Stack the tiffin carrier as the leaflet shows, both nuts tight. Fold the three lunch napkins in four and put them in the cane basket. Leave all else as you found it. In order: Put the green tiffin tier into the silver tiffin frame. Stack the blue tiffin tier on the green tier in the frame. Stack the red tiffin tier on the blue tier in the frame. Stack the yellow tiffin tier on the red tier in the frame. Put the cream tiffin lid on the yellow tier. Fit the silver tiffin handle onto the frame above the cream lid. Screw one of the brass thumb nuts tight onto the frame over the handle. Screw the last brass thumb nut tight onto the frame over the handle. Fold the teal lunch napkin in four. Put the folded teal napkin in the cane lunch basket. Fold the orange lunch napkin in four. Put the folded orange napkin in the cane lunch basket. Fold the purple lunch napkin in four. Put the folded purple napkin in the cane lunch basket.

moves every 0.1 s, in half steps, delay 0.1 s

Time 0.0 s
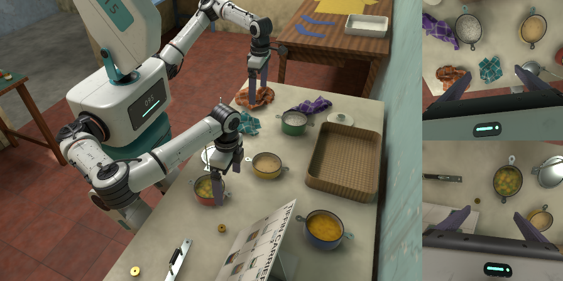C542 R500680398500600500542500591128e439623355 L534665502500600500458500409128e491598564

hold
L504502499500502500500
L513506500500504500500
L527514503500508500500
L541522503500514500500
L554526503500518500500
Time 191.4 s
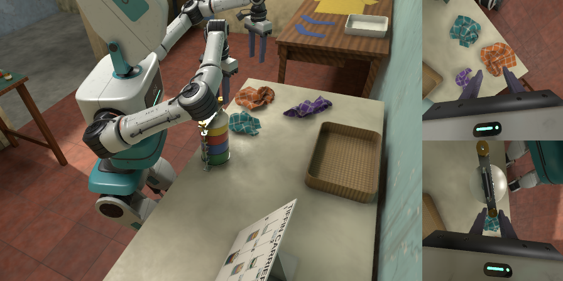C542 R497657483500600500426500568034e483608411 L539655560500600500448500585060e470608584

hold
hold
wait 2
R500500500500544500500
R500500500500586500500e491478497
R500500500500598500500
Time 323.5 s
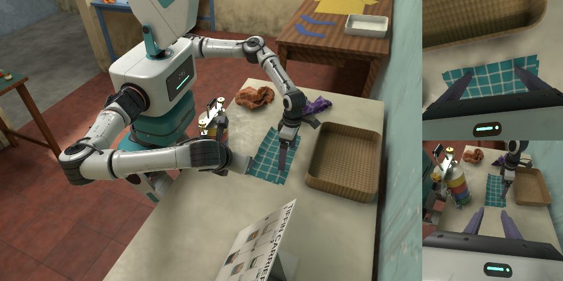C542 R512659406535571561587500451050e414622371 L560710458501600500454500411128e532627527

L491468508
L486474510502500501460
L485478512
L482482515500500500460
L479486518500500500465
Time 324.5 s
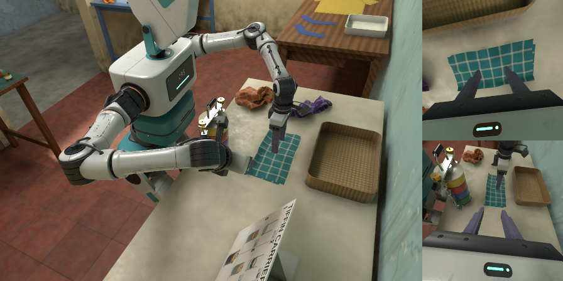C542 R512659406535571561587500451050e414622371 L551702466500600500454500411070e535619537

hold
hold
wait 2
L500504500
L499510502500500500493
L497518503
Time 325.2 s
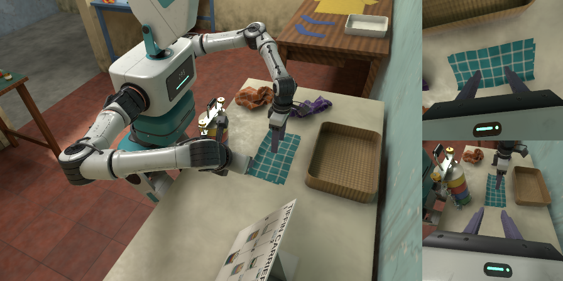C542 R512659406535571561587500451050e414622371 L551702466500600500454500411070e535619537

L494524504500500500484
L496530505
L496532505500500500487e502508501
L494530504
L496522501
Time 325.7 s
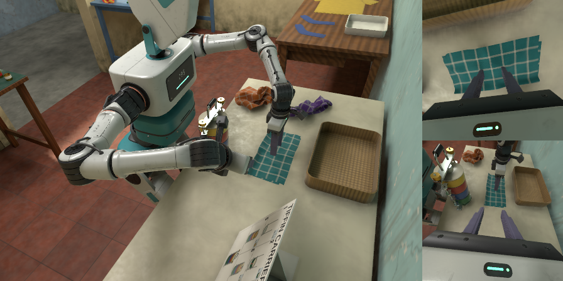C542 R512659406535571561587500451050e414622371 L550710467500600500454500411052e536622538

L499518502
L500514500
L500510500
L500508500
L500506500
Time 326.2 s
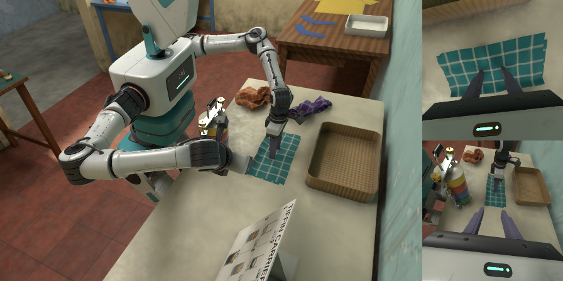C542 R511659406535571561587500451050e414622371 L549714467500600500454500411052e536624537

L500508500
hold
L500508500500500500496
hold
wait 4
L499508502500500500495
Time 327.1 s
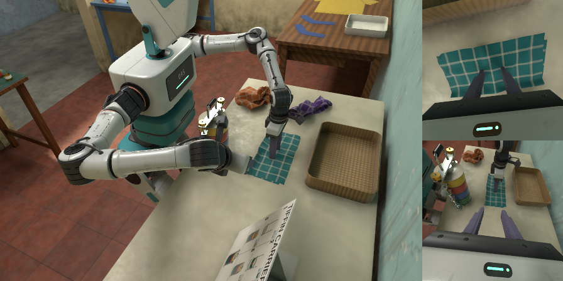C542 R511659406535571561587499451050e414622371 L549714467500600500454500411048e536624537

hold
L499508502500500500496
hold
hold
L499508502502500501495
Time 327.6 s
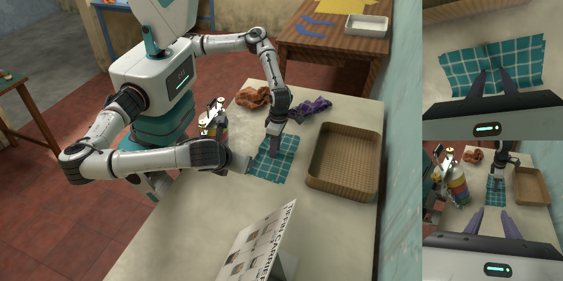C542 R511659406535571561587499451050e414622371 L549714467501600500454500411040e536624538

hold
hold
hold
L499508502500502500496
hold
hold
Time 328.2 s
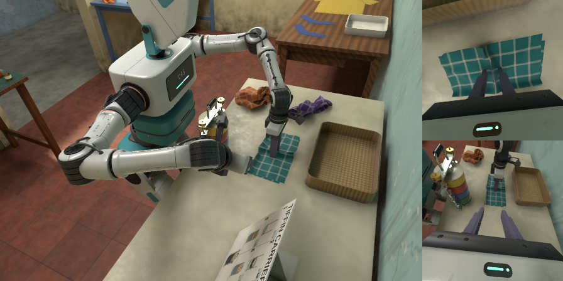C542 R511659406535571561587499451050e414622371 L549714467501600500454500411032e536624538

hold
L499508502502500501496
hold
hold
hold
L499508502500500500495
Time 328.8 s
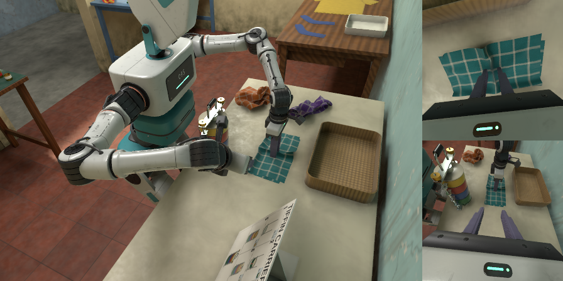C542 R511659406535571561587499451050e414622371 L549714467501600500454500411028e536624537

hold
hold
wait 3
L499508502502500501496
hold
L501508503500500500496
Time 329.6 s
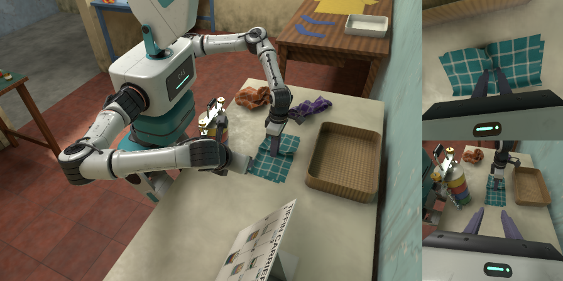C542 R511659406535571561587499451050e414622371 L549714467501600500454500411024e536624537

hold
hold
L499508502
L499508502502500501495
hold
hold
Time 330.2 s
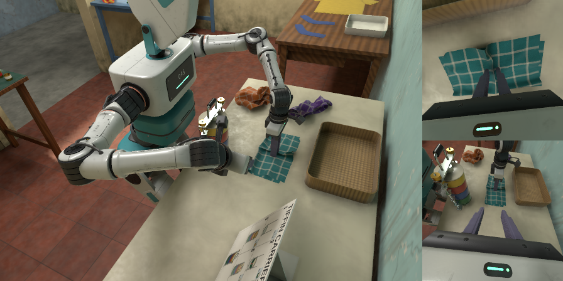C542 R511659406535571561587499451050e414622371 L549714467500600500454500411020e536624537

hold
hold
hold
hold
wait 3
L499508502500500500495
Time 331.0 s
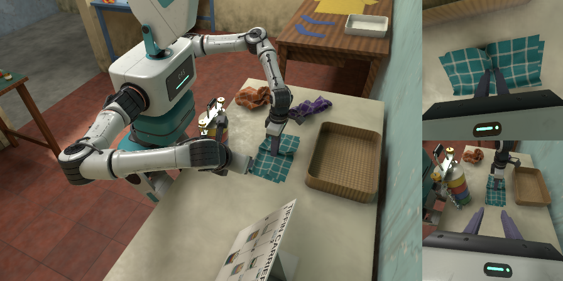C542 R511659406535571561587499451050e414622371 L549714467500600500454500411016e536624537

hold
hold
hold
L501508503502500501497
L501508503502500501505
L499508502
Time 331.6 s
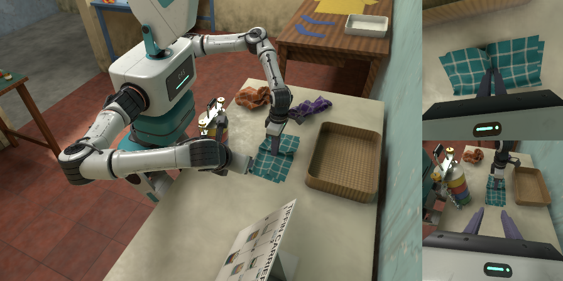C542 R511659406535571561587499451050e414622371 L549714467500600500454500411008e536624537

L499508502500500500490
L499508502500500500497
L501508503500500500505
hold
L499508502502500501495
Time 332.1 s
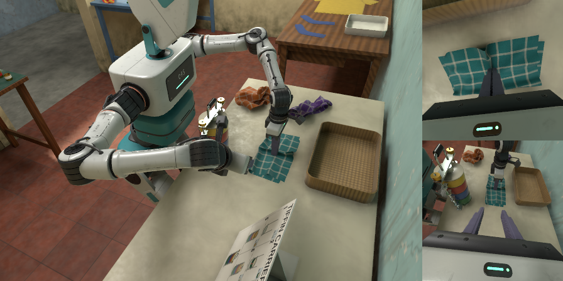C542 R511659406535571561587499451050e414622371 L549714467501600499454500411004e536624538

hold
hold
hold
hold
hold
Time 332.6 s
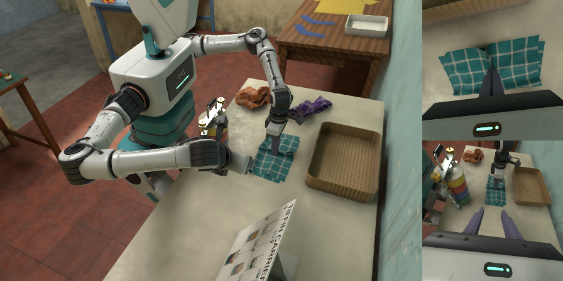C542 R511659406535571561587499451050e414622371 L549714467500600500454500411002e536624537

hold
L499500502
L499494502
L499484502
L500476500
L500476500
L502478501
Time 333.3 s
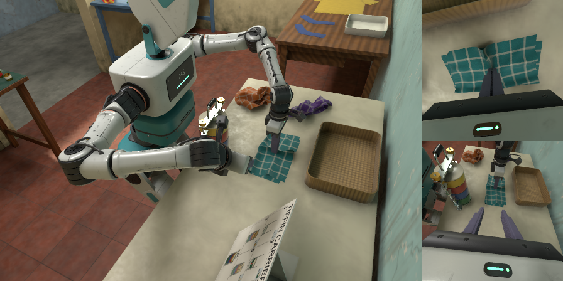C542 R512659406535571561587500451050e414622371 L549710467500600500454500411002e536622538

L500480500e497484503
L500484500e496484499
L498492499e498492499
L500498500
hold
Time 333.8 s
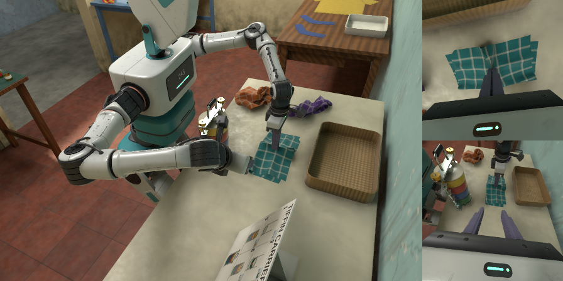C542 R512659406535571561587500451050e414621371 L549706467500600500454500411002e535620538

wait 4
L500504500
L498510499
L499514497
L499516497
L498516499
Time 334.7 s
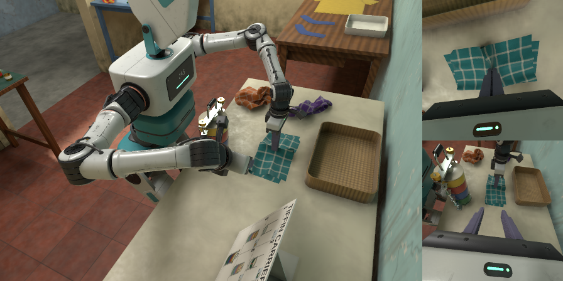C542 R512659406535571561587500451050e414621371 L549708467500600500454500411002e535621538

L498516499
L498514499
L499512497500500500523
hold
hold
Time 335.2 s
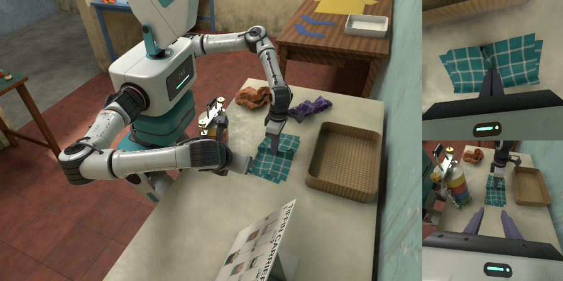C542 R512659406535571561587500451050e414621371 L548712466500600500454500411002e536623537

L500500500
hold
hold
L500500500500500500525
L504496499
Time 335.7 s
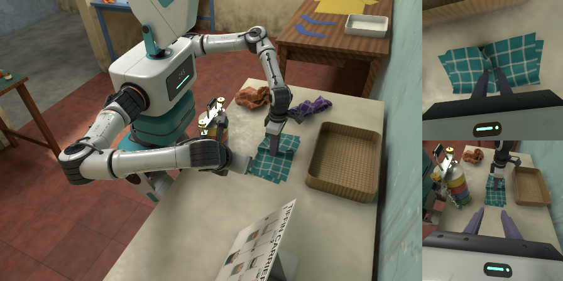C542 R512659406535571561587500451050e414621371 L549712466500600500454500411035e536623537

L510494495500500500526
L518496491
L523498489500500500504
L523502487
L521508488
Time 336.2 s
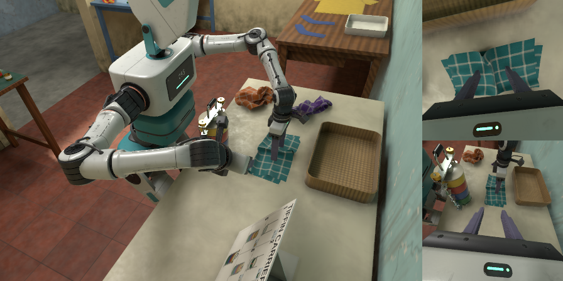C542 R512659406535571561587500451050e414621371 L554712464500600500454500411074e535625534

L516510491
L510510495
L503508499
L500506500
L500504500
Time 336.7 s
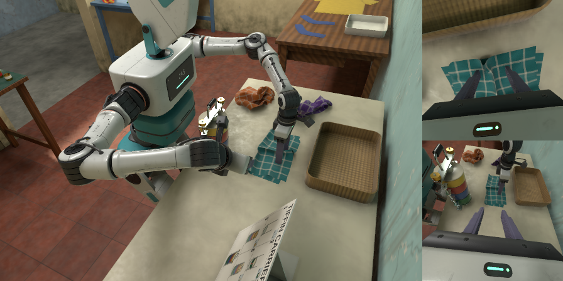C542 R512659406535571561587500451050e414621371 L556714463500600500454500411074e535627532

L502502501500500500511
hold
L500502500
hold
hold
hold
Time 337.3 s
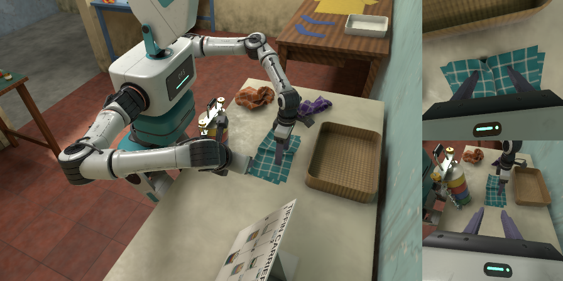C542 R512659406535571561587500451050e414621371 L556714463500600500454500411085e535627532

L500502500500500500511
hold
L500502500500500500511
hold
L500502500500500500511
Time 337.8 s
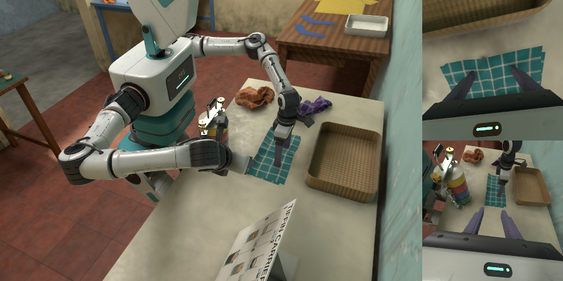C542 R511659406535571561587500451050e414621371 L556714463500600500454500411107e535627532

hold
L500502500500500500511
hold
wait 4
L500494500
L501482503
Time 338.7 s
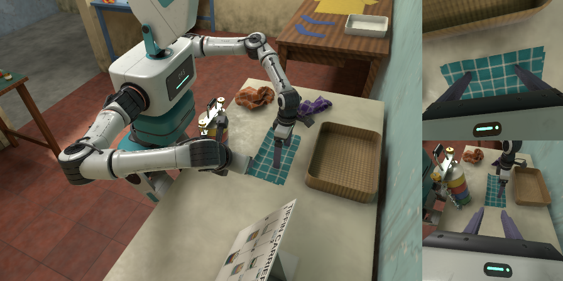C542 R512659406535571561587500451050e414621371 L556714463500600500454500411128e535627532

L503470509e499474508
L504464518500500500473e501468517
L506464527e505476529
L509466537500500500462
L513472544
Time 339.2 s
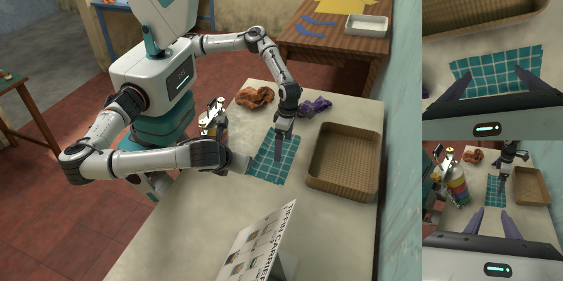C542 R512659406535571561587500451050e414622371 L557705468501600500454500411125e536620539

L511476548500500500464
L513482551
L514486553502500501489
L513490555
L514494553500500500489e501490547
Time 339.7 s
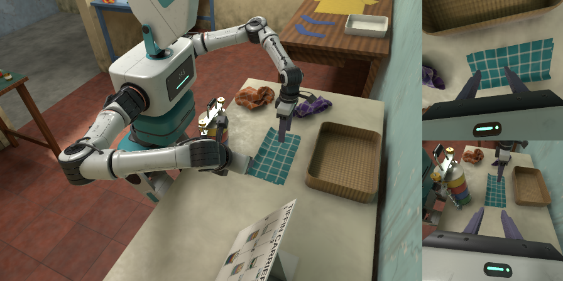C542 R512659406535571561587500451050e414622371 L561699483501600500454500411067e537617553

L513500551e500492544
L510504546502500501489e501500536
L509508537e499500529
L507510530500500500495
L506508519
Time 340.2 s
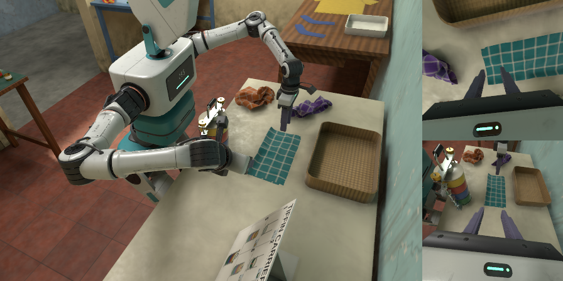C542 R512659406535571561587500451050e414622371 L564701495501600500454500411040e537617563

L504508512
hold
hold
hold
L500506500
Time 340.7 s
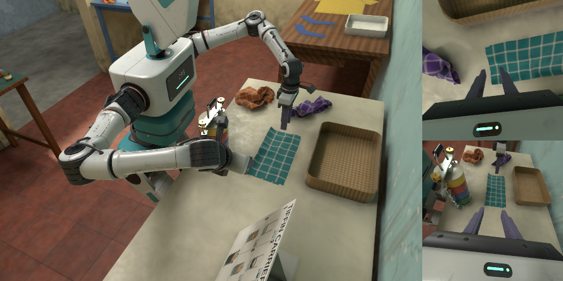C542 R512659406535571561587500451050e414622371 L564702496501600500454500411040e537617565

L498514499499500502500
L498524499
L498532499497498501500
L498536499
L498534499497498501500
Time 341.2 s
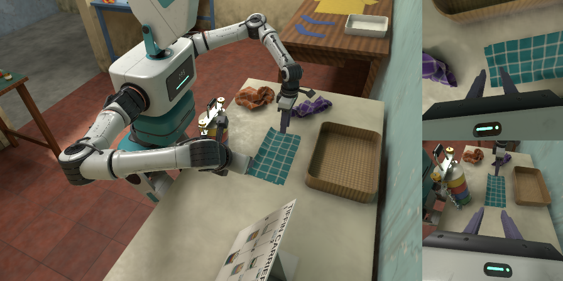C542 R512659406535571561587500451050e414622371 L564709496500600499455499411040e538621564

L500526500
L500520500
L500514500
L500510500
L501506498
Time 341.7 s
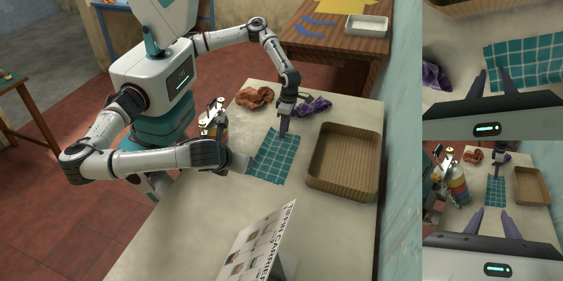C542 R512659406535571561587500451050e414622371 L564714496499600498455498411040e539624564

L501504498
L500504500
L500504500500500500497
L499504497
L497504497500500500493
L497504497
L499504497500500500496
L497504495
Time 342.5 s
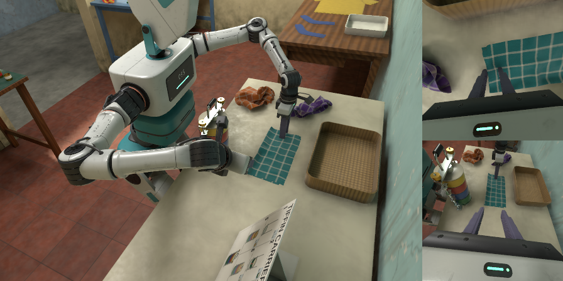C542 R511659406535571561587500451050e414622371 L563714495499600497455497411029e539624564

L497504495500500500496
L497504495
L497504497500500500496
L497504497
L497504497499500502500
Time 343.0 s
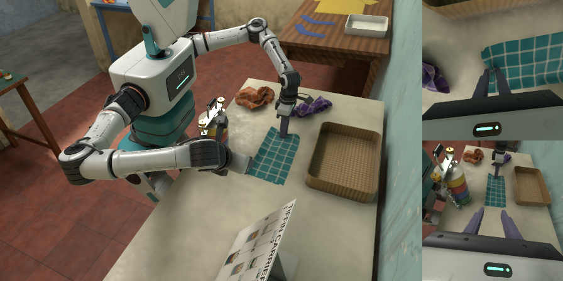C542 R511659406535571561587500451050e414622371 L563714494499600497456497410021e539624564

hold
hold
hold
L497504497500500500496e499494496
L497504495500500500491
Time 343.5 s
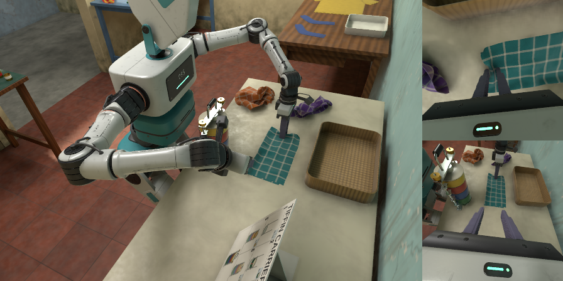C542 R512659406535571561587499451050e414621371 L563714494499600496456496410020e539624563

L496504494
L497504497499502502490
L497504497500502500494
L496504494500500500495
L496504494
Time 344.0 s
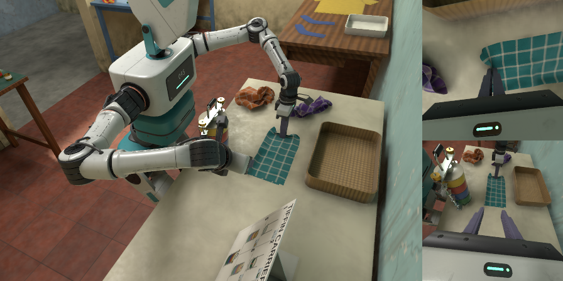C542 R511659406535571561587500451050e414621371 L562714492499600496455496411004e539624562

L497504497
L497504497
hold
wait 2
L500498500
L498488499
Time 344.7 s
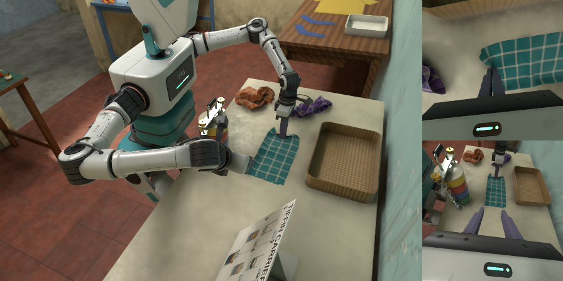C542 R512659406535571561587500451050e414621371 L561714492499600496455496411004e539624562

L497474497
L496466492503500499500
L494464487
L491462482
L488462479
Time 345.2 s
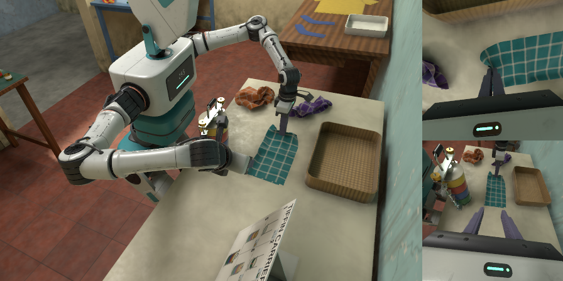C542 R512659406535571561587500451050e414621371 L560706489499600497455497411004e538620560

L489464477502502501500e493474477
L488466473503502499500e492476472
L485466470
L482468466
L482468466502500501500
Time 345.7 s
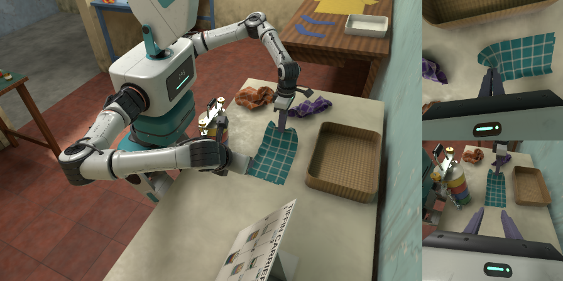C542 R512659406535571561587500451050e414622371 L557696482500600498455498411004e536614553

L482468465
L480470464501500498500
L480472464501500498500
L482476466
L486482472
